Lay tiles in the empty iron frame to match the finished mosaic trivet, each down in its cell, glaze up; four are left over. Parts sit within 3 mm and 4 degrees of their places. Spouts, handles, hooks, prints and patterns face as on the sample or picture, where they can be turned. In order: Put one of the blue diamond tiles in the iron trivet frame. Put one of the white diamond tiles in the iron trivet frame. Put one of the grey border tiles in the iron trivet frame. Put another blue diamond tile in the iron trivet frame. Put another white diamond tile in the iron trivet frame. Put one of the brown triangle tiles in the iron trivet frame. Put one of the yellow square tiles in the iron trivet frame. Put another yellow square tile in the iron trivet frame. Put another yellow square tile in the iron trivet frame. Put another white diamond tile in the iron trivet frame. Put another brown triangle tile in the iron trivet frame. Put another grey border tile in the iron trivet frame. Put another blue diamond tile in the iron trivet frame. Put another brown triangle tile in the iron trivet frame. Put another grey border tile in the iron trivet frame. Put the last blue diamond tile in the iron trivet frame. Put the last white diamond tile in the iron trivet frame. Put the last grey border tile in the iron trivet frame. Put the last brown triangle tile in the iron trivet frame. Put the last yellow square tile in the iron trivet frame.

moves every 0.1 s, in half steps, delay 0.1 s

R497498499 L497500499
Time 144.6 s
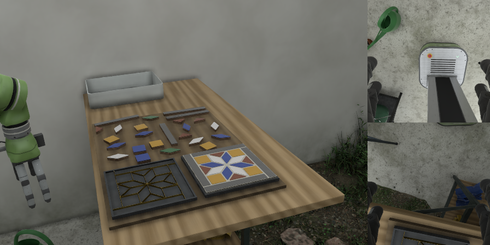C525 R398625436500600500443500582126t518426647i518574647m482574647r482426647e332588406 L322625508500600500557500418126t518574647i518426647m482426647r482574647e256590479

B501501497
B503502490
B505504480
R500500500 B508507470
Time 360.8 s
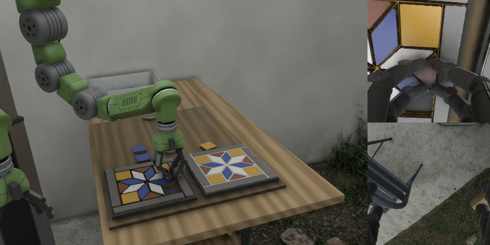C525 R407625393500600500549500587126t518426647i518574647m482574647r482426647e352590440 L484648482500600500594500534003t519509645i518490646m482491646r482511646e418600520

hold
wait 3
Lt500501499i500503497m500503497r500496497
Lt500514501i500488500m500487500r500511500
Lt500523501i500477501m500476501r500521500
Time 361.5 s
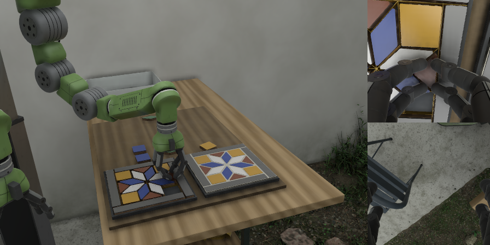C525 R407625393500600500549500587126t518426647i518574647m482574647r482426647e352590440 L484648482500600500594500534004t519510645i518490645m482491646r482512646e418601520

Lt500520501i500477502m500477502r500521501
Li500486501r500513501
Lm500492500
Lm500495500
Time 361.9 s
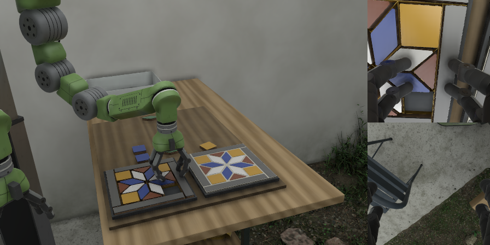C525 R407625393500600500549500587126t518426647i518574647m482574647r482426647e352590440 L484648482500600500594500534049t519533646i518468646m482469647r482532646e418601520

Lm500497500
Lm500501500r500502500
Lm500501500
L498492501
L500486504
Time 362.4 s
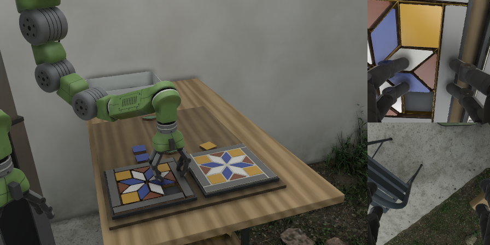C525 R407625393500600500549500587126t518426647i518574647m482574647r482426647e352590440 L484648482500600500594500534050t519533646i518467647m482466647r482533647e418601520

L508478516500496500500
L518476533500494500500
L534478559500492500500r500499500
L545486580500490500500
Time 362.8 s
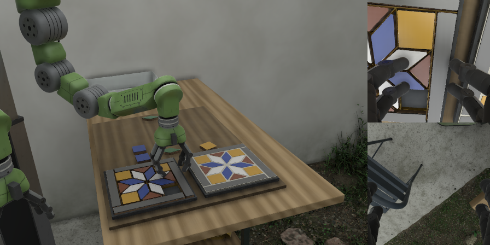C525 R407625393500600500549500587126t518426647i518574647m482574647r482426647e352590440 L486644485500600500593500536051t519533646i518467647m482466647r482534647e420599521

L554492591500488500500
L555496593502488499500
L554498591502488499500
L554498591502488499500
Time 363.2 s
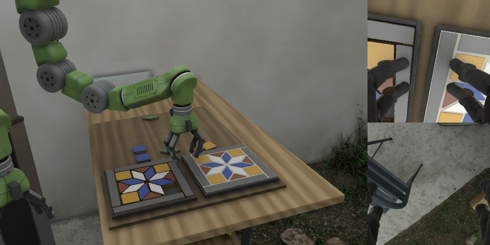C525 R407625394500600500549500587126t518426647i518574647m482574647r482426647e352590440 L497642503500600500590500543051t519533646i518467647m482466647r482533647e425597526

L554502591500488500500
L553506590499488498500
L549510583501488497500
L542514573502490499500
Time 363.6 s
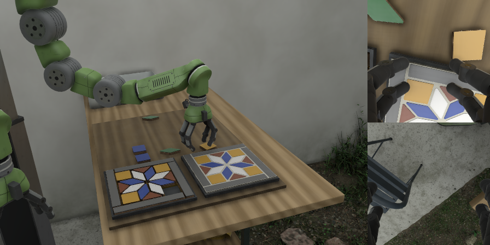C525 R407625393500600500549500587126t518426647i518574647m482574647r482426647e352590440 L509643522499600499586501551051t519533646i518467647m482466647r482533647e434594533

L531512554502492499500
L518508533501494497500
L507504515501496497500
hold
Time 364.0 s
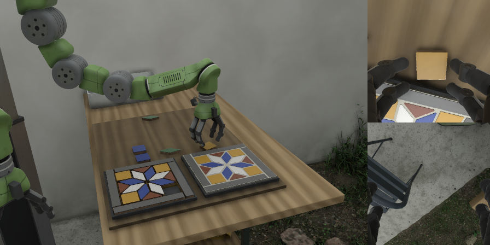C525 R407625394500600500549500587126t518426647i518574647m482574647r482426647e352590440 L516646534500600500583501556051t519533646i518467647m482466647r482533647e440592537

hold
hold
hold
hold
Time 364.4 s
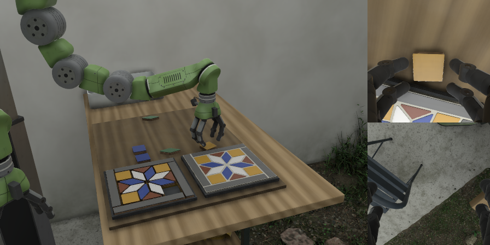C525 R407625394500600500549500587126t518426647i518574647m482574647r482426647e352590440 L516646535500600500582500557051t519533646i518467647m482466647r482533647e440592538

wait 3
L496508498
L494518499
L494522499
L497516499500498500500
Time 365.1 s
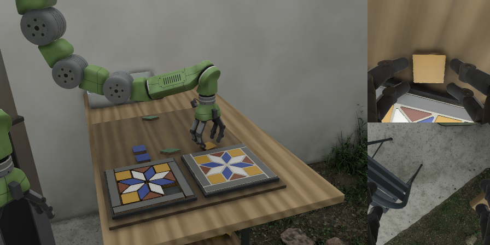C525 R407625394500600500549500587126t518426647i518574647m482574647r482426647e352590440 L516648534500600500582500557051t519533646i518467647m482466647r482533647e439593538

hold
L497502499
hold
hold
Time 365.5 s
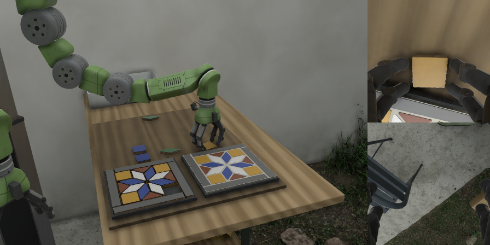C525 R407625394500600500549500587126t518426647i518574647m482574647r482426647e352590440 L516651534500600500582500558051t519533646i518467647m482466647r482533647e439594537

Lt500498500i500503500m500503500r500497500
Lt500492500i500508500m500508500r500492500
L498498501t500495500i500504500m500505500r500496500
Lt500494499i500509498m500510498r500490498
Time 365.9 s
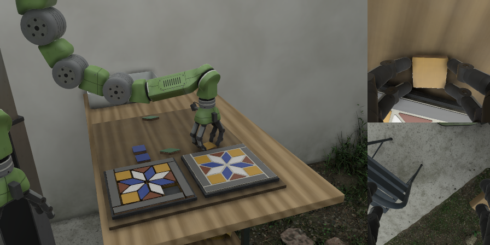C525 R407625394500600500549500587126t518426647i518574647m482574647r482426647e352590440 L516651534500600500582500558042t519529646i518471647m482471647r482529647e439594537

Lt500496499i500509498
Lt500495499i500509498m500508498r500491498
Lt500495500i500508499m500507499r500492499
Lt500496499i500509498m500508498r500490498
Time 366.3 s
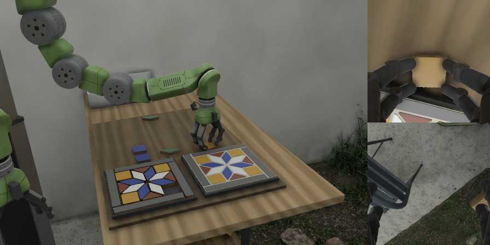C525 R407625394500600500549500587126t518426647i518574647m482574647r482426647e352590440 L516650534500600500582500558032t519524645i518476646m482476646r482525646e439594537

Lt500496499i500510498m500510498r500489497
L498500501t500495498i500511497m500511497r500487496
L498496501t500494498i500512496m500512496r500486496
L497478499t500493498i500514496m500514496r500484496
L496458498t500492497i500515495m500515495r500483495
L489454483500504500500t500491497i500516495m500516495r500482494
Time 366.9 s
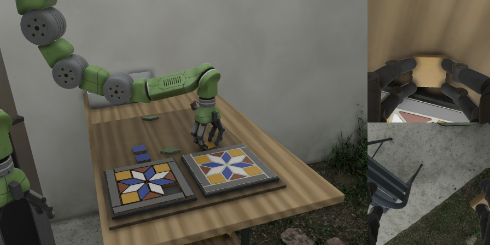C525 R407625394500600500549500587126t518426647i518574647m482574647r482426647e352590440 L516648534500600500582500558031t519523646i518477646m482476646r482525646e439593537

L481464465500506500500t500490497i500517494m500517494r500480493
L467476436500508500500t500489496i500519493m500519493r500479492
L459484410500510500500t500488496i500520493m500520493r500478492
L455492401500512500500t500487495i500521492m500521492r500476491
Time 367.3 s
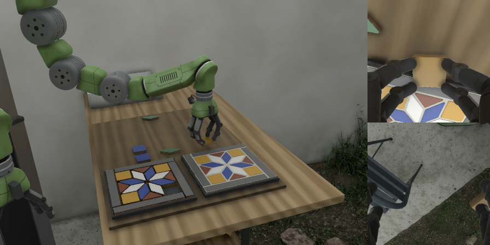C525 R407625394500600500549500587126t518426647i518574647m482574647r482426647e352590440 L513641527501600500584500555030t519523646i518477646m482476646r482525646e437593534

L454496399500512500500t500486495i500523492m500522492r500475491
L453498402501512502500t500485495i500524491m500524491r500474490
L453498402498510501500t500484494i500525490m500525490r500472489
L453498402498510501500i500526489m500526489r500471488
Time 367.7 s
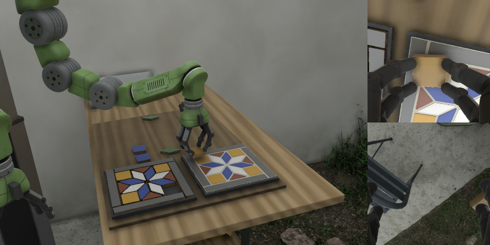C525 R407625393500600500549500587126t518426647i518574647m482574647r482426647e352590440 L503641505501600501588499547030t519523646i518477646m482476646r482525646e430595526

L451500401498512501500t500483493i500528488m500527488r500470487
L453502402498512501500t500482493i500529488m500529488r500469487
L455504403498512501500t500481492i500530487m500530487r500468486
L459506410500510500500t500480492i500531486m500531486r500467485
